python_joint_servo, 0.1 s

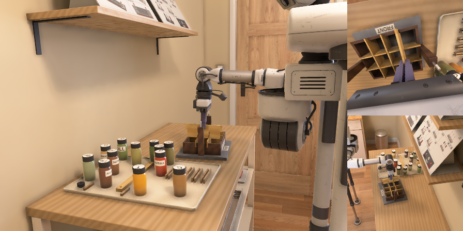R joints 103 105 -84 99 -74 92 -8, 561 -397 130, 4 0 -100, -8 100 0, 3. Torso joints 624. Base. Camera 249 817 422, 34 -92 -19, -94 -34 -4
arm.servo_j([1.797, 1.829, -1.459, 1.726, -1.297, 1.600, -0.131])
arm.gripper.move(0.003)
torso.move(0.624)
base.move(0.000, 0.000, 0.000)

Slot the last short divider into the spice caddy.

arm.servo_j([1.794, 1.824, -1.466, 1.732, -1.303, 1.593, -0.125])
arm.gripper.move(0.000)
